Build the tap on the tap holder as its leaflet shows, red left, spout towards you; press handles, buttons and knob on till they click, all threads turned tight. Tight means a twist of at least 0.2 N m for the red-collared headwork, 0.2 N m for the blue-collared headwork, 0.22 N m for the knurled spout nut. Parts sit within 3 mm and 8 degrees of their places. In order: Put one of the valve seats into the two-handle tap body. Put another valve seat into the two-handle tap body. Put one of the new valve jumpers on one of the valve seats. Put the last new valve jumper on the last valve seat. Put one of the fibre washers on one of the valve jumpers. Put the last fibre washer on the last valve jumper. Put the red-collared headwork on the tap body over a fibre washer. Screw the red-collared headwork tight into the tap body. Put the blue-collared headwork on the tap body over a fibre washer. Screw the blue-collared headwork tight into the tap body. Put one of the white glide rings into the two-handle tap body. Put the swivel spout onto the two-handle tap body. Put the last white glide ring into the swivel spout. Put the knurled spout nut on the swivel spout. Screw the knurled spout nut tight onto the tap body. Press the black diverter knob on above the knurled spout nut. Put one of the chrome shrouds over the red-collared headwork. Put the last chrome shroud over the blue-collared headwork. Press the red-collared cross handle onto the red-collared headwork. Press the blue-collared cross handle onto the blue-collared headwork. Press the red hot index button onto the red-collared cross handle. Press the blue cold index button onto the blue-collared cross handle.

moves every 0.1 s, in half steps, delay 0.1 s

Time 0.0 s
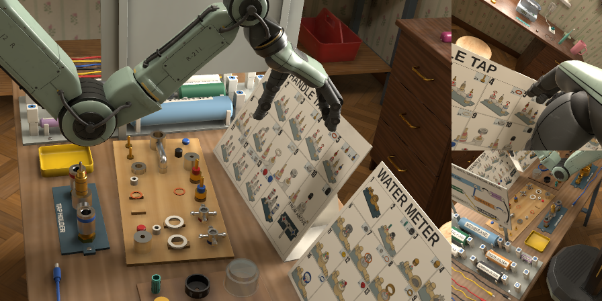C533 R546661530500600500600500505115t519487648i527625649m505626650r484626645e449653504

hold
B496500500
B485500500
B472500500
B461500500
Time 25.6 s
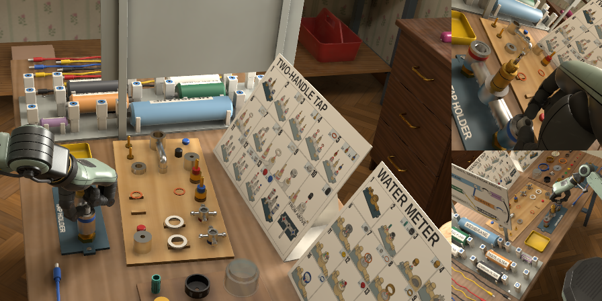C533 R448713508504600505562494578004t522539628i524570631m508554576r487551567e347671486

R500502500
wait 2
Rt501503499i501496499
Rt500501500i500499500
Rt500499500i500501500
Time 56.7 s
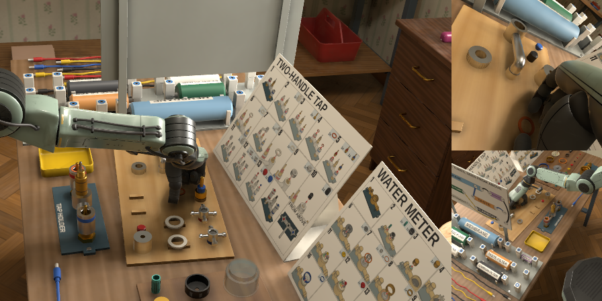C533 R492730552501600500521500598021t522528629i523584630m508552589r487549579e410650501

Rm500501501
hold
hold
Rt500502500i500498500
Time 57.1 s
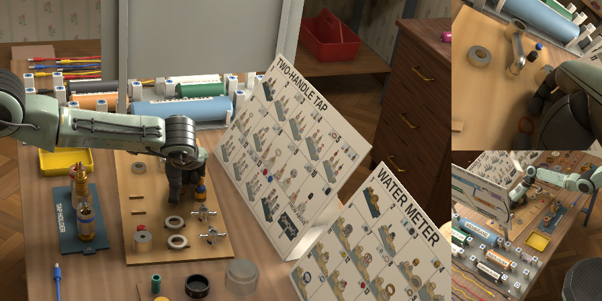C533 R492730552501600500521500598021t522528629i523584630m508552589r487549579e410650501

Rt500505500i500495500
hold
Ri501495500
Rt500502500i501495500
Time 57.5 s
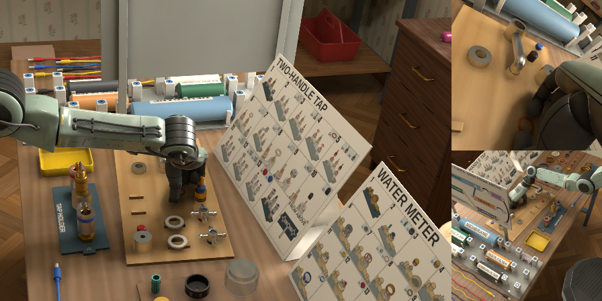C533 R492730552501600500521500598014t522533629i523579631m508552589r487549579e410650501

Ri501495500
Rt500502500i500495500
Rt500503500i500495500
Rt500504500i500495500
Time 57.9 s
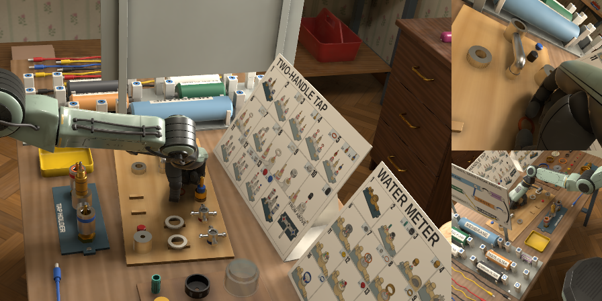C533 R492730552501600500521500598008t522535629i524573631m508552589r487549579e410650501

Rt500504500i501495500
Rt500503500i501495500
Rt500503500i501495500
Rt500504500i500495500
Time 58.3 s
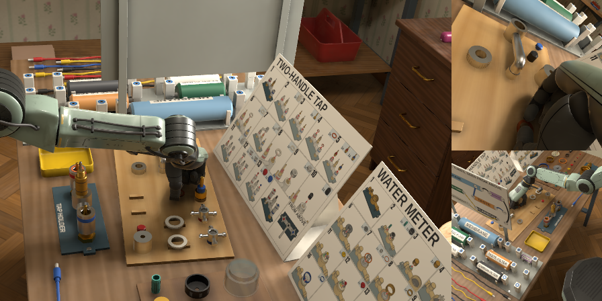C533 R492730552501600500521500598002t522539629i525568631m508552589r487549579e410650501

R502504501t500504500i500495500
Rt500505500i500497500
R502502501t500505499
Rt500505499
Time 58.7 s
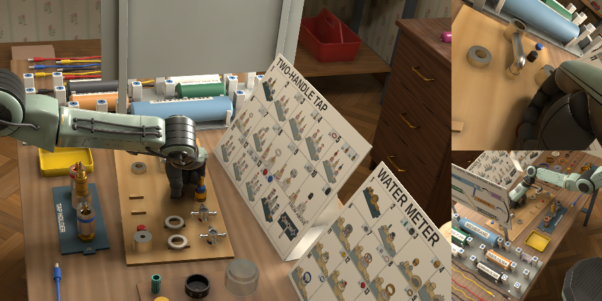C533 R492730552501600500521499598000t522544629i525563631m508552589r487549579e410650501

Rt500505500
hold
Rt500501499i500498499m500500499
Rt501502498i501497498m500500497r500500497
R500500500500500500500
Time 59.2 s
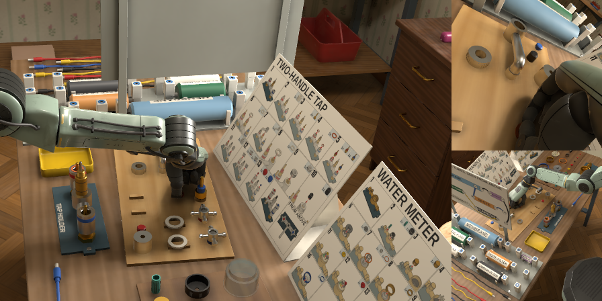C533 R492730552501600500521500598000t522548629i525563631m508552589r487549579e410650501

R500500500t500496500i499504500r500500498
Rt500487500i498515500m500500502r500500502
Rt500483500i497520500r500500503
Rt500485501i498517500m500500503
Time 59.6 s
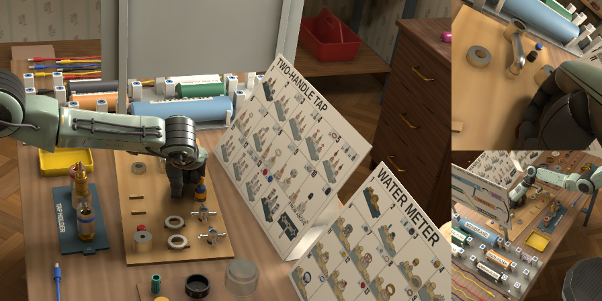C533 R492730552501600500521499598000t522543629i525567630m508552587r487549577e410650501

hold
Rt500497500m500501502
hold
R502500501
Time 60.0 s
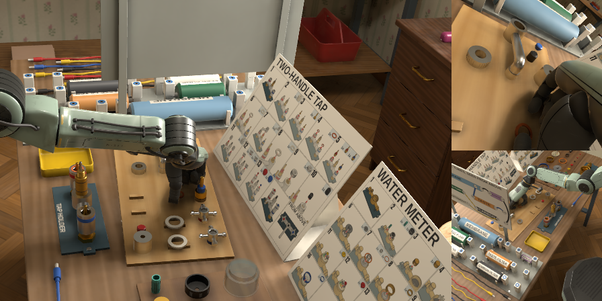C533 R492730552501600501521499598020t522529629i523584630m508552589r487549579e410650501

R502492501m499501501
R499484502499500502500m499501501
R499476502
R499472502
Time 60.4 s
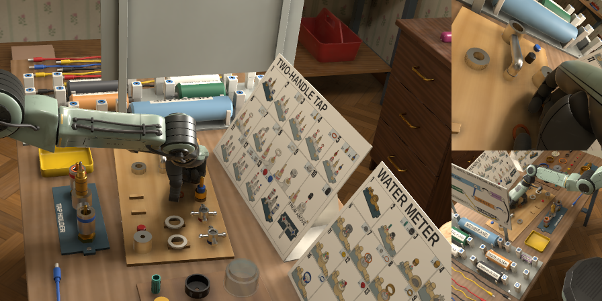C533 R492728552500600500521499598021t522529629i523584630m507553590r487549580e410650501

R500478500499500502500m501500499
R500486500
hold
hold
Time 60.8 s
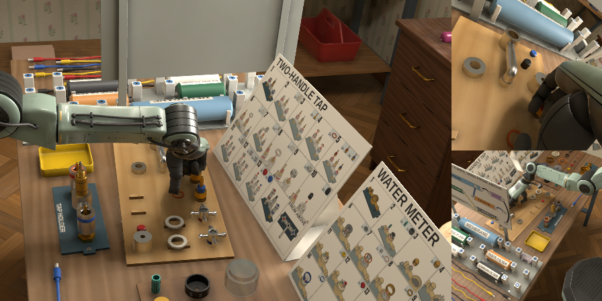C533 R492724552500600500521500598021t522529629i523584630m508553590r487549580e409651501

hold
R501500498
R498508488
R497518481
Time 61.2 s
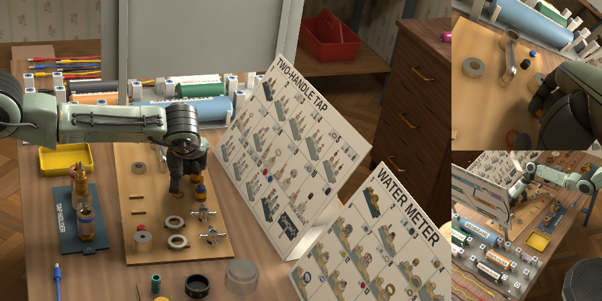C533 R492724552499600500521500598021t522529629i523584630m508553590r487549580e409650501

R497524486
R500526494
R501522498
R500514500
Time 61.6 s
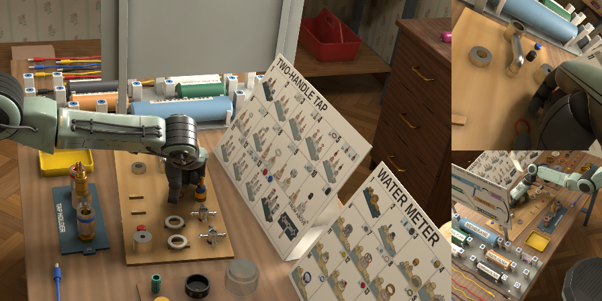C533 R492730549499600500521500598021t522529629i523584630m508553590r487549580e410650500

R500508500
hold
R498502499
hold
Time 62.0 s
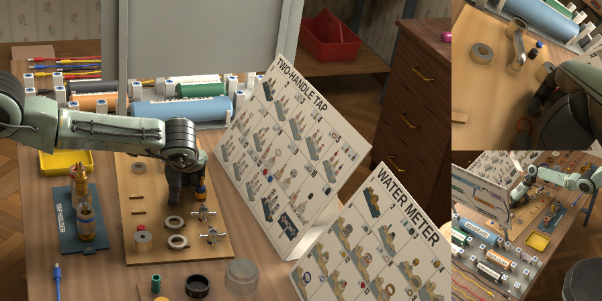C533 R492730549500600500521500598021t522529629i523584630m508553590r487549579e410650500

Rr500499501
hold
hold
hold
hold
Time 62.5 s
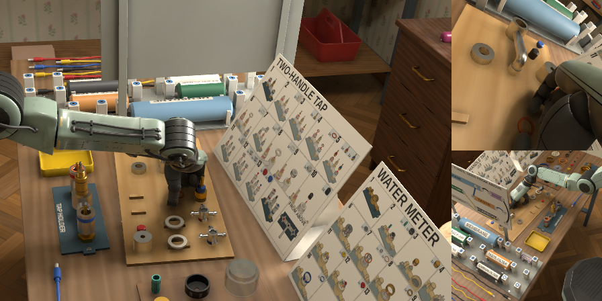C533 R492730549500600500521500598021t522529629i523584630m508553590r487548580e410650500

R500502500t500502500i500498500
R500502500t500505500i501495500
hold
Ri501495500
